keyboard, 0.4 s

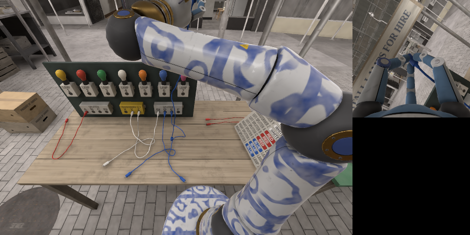R 45 29 474, 50 -16 85, 8 99 15, 12, tips 0 -12 145, 13 5 146, -15 7 146. Base. Head 0 46. Camera 774, 0 72 70, 100 0 0

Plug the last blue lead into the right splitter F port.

> x12
